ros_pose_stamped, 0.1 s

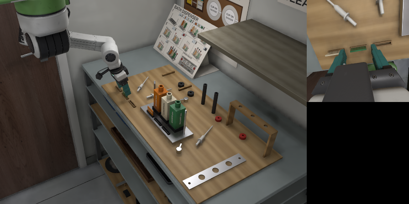R 678 220 58, 26 0 -96, 0 -100 0, 68. Base. Camera 154 -934 950, 41 68 -61, 86 -51 0
pose: {position: {x: 0.6783, y: 0.2203, z: 0.0578}, orientation: {x: -0.991, y: 0.000, z: -0.133, w: 0.001}}
gripper: {position: 0.0679}
base: {forward: 0.0000, left: 0.0000, turn_left: 0.000}

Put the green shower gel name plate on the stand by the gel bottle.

pose: {position: {x: 0.6785, y: 0.2204, z: 0.0419}, orientation: {x: -0.991, y: -0.003, z: -0.132, w: 0.002}}
base: {forward: 0.0001, left: 0.0000, turn_left: 0.000}
